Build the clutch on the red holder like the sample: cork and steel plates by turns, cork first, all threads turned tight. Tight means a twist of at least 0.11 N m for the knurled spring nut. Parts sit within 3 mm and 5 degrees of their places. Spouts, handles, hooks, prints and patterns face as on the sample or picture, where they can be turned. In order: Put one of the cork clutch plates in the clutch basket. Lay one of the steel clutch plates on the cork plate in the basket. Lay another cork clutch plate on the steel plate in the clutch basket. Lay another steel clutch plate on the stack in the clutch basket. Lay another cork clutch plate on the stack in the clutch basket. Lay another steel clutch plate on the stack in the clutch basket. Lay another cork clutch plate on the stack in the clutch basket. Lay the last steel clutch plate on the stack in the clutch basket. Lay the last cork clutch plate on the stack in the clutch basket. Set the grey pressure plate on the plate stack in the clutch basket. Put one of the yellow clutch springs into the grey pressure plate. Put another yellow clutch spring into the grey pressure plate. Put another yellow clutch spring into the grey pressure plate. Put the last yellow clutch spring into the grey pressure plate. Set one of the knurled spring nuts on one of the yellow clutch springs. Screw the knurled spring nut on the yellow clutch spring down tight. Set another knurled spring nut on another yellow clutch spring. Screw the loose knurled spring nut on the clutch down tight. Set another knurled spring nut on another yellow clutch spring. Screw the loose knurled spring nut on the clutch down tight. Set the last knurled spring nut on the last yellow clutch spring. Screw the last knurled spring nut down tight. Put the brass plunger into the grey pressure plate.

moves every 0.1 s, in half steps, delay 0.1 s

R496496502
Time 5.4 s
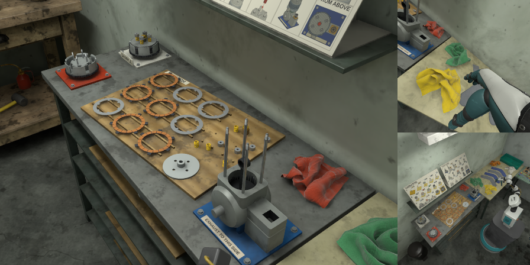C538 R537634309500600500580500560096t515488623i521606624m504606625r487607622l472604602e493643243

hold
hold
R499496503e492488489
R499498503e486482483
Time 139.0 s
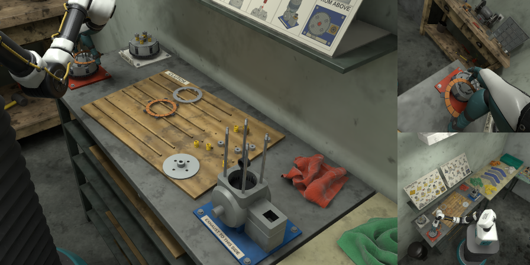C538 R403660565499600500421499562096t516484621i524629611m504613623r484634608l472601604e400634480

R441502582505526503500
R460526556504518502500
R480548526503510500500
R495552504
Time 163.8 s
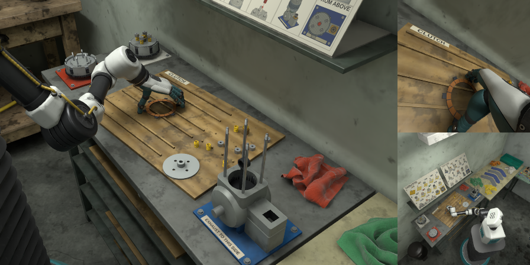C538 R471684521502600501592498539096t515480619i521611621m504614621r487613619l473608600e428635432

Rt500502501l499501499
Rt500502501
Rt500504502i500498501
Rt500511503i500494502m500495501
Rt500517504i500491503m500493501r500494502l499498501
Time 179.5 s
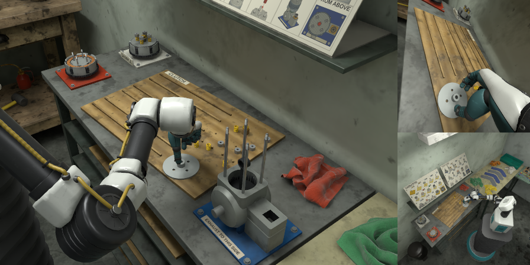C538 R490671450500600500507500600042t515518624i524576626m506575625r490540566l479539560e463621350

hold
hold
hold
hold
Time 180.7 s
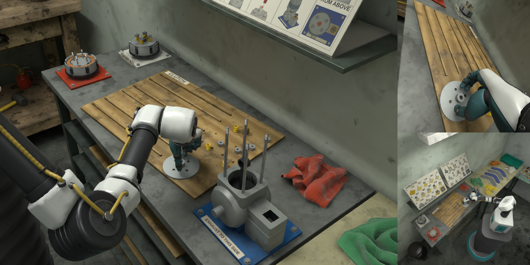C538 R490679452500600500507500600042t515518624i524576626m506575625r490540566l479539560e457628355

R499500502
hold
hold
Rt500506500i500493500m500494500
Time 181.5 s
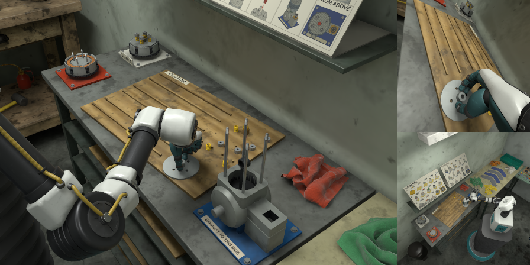C538 R490680451500600500507500600023t515528624i524565626m506566626r490540566l479539560e457629355

Rt500500499i500498499m500499499
R497498500t501506497i499495498m500497497r500500498l500500498
Rt501514495i499494497m499495496r500500497
Rt501513496i499495498m500495498l500500497
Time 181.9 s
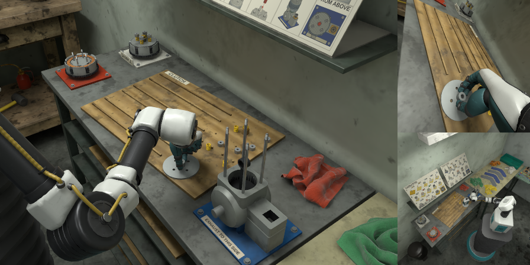C538 R490681451500600500507500600017t515529624i524561625m506562625r490540566l479539559e457629355

Rt501510498i499496499m500496499r500500497
Rt501509498r500500497l501500497
hold
Rr500500497l501501498
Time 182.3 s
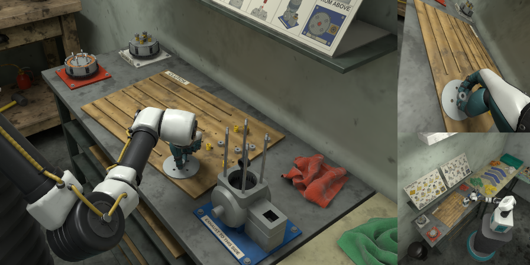C538 R490681451500600500507500600015t515531624i523561625m507562625r490540562l479539556e457629355

R499496502l500500498
R499490502
R499482502r500501497l500500498
R497468500i500494499m499494498l500501498
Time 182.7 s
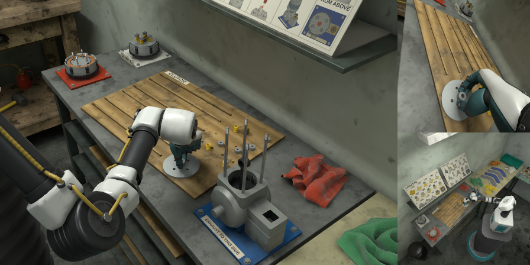C538 R490679451500600500507500600015t515531624i523561625m507562625r490540559l479540553e457628354

R497460500
R497460500t501510497i499494498r499501499l500501499
R497468500t501512497i499494498m500493498l500501499
R499480502t502514496i498493498m500493497r499501499
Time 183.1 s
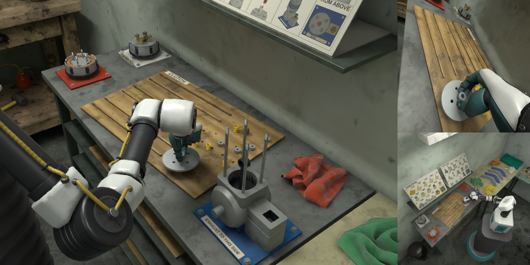C538 R490672451500600500507500600014t515531624i524560625m506561625r490541557l478541551e461624352

R499490502t502515496i499493498m500492497r500502499
Rt502516495i499492497m500491496
hold
R499494504
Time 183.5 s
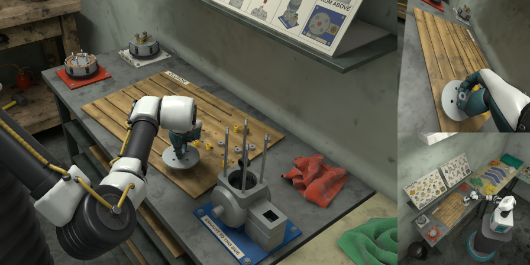C538 R490671451500600500507500600013t515532624i524559625m506561625r490543556l478541551e462623352

R505480515
R514464530500502500500
R523446546
R529436559500504500500
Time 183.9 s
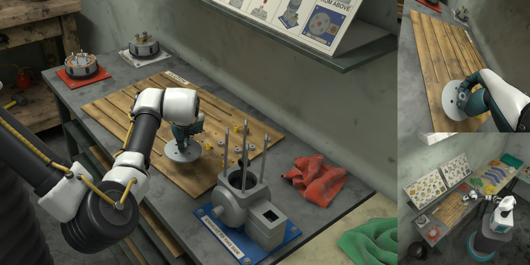C538 R493666457500600500508500600013t515532624i524559625m507561625r490543556l478541551e463624359

R534440568500504500500
R535456572500506500500
R535474570501506498500
R529490559505504497500
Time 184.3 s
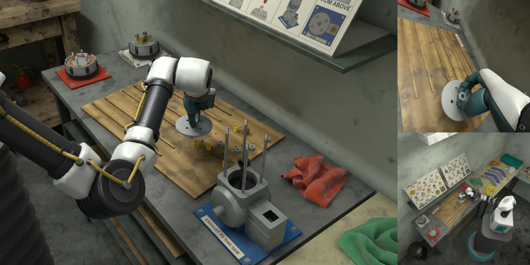C538 R500657469499600500511500599013t515532624i524559625m507561625r490543556l478541551e463627374

R520496541507502498500
R512496523
R505494510503502497500
hold
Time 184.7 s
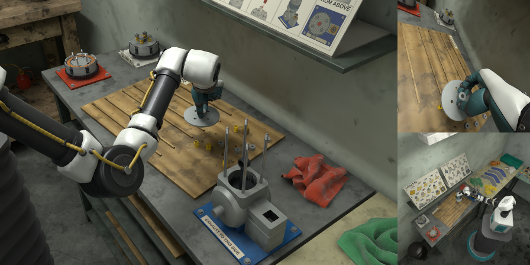C538 R504657477500600503513497599013t515532624i524559625m507561625r490543556l478541551e461628386

hold
hold
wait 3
R497494497
hold
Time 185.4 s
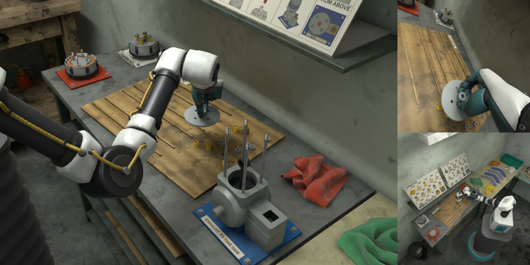C538 R504657477501600504513496599013t515532624i524559625m507561625r490543556l478541551e460629386

hold
hold
B501501503
B504503511
B508506524
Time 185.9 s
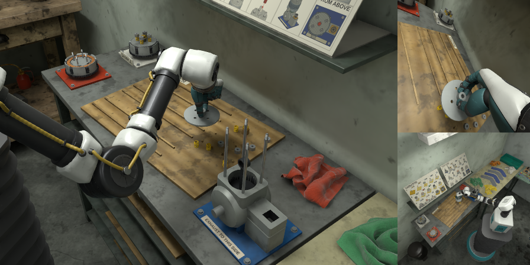C538 R503656479501600504512496599013t515532624i524559625m507561625r490543556l478541551e460629388

B512509537
B515513549
B519516559
B521519568
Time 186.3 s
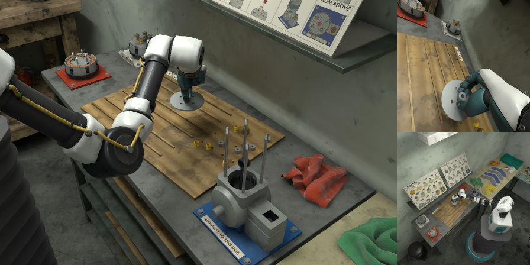C538 R491656499501600504501496600013t515532624i524559625m507561625r490543556l478541551e458629401

B523520574
B524522578
B525522580
B524522580
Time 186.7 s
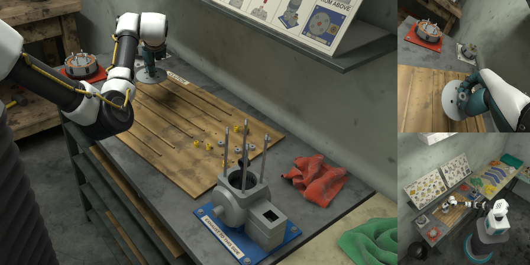C538 R459657536500600504480496598013t515532624i524559625m507561625r490543556l478541551e450629432

B523521577
B522519571
B520517564
R501496496501500502500 B517515556
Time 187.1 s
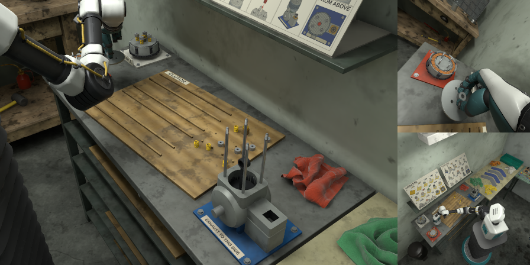C538 R421657566499600504459496591013t515532624i524559625m507561625r490543556l478541551e434629462

B514512545
B511508533
B506505520
hold
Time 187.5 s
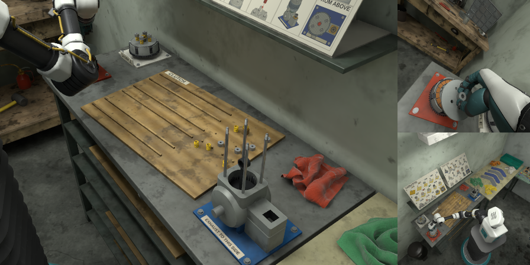C538 R397657578498600503448496586013t515532624i524559625m507561625r490543556l478541551e421628478

hold
hold
Rt503516495i498493498
hold
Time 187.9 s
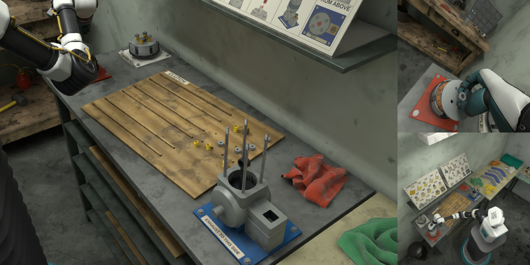C538 R396657577498600504448496585013t515532624i524559625m507561625r490543556l478541551e420628479

hold
hold
hold
hold
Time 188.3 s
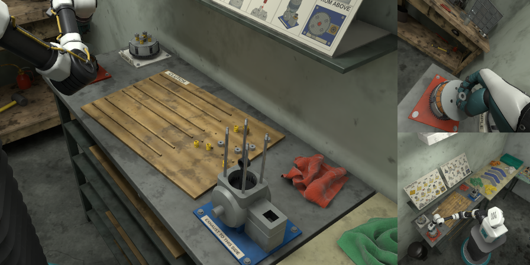C538 R396657578498600504448496585014t516532624i524560625m507561625r490543556l478541551e419628480

R489502506500498500500
R480510512500496500500
R482514511500496498500
R491512504
